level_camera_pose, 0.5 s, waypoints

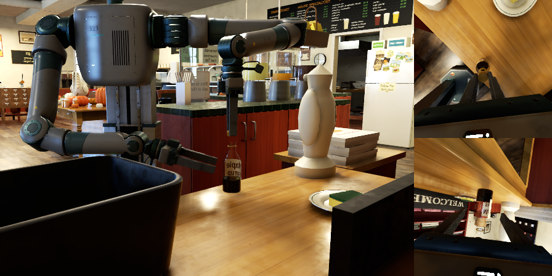R 17 267 1094, 96 26 -7, 7 0 100, 106. L 79 155 1089, 0 100 0, 11 0 -99, 29. Camera 1115, 0 16 99, 100 0 0
R504567524596526493507500600106 L520539522500600500511500401029

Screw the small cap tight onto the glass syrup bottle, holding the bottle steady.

R522571522597526500500499600088 L520539522500600500510500401000
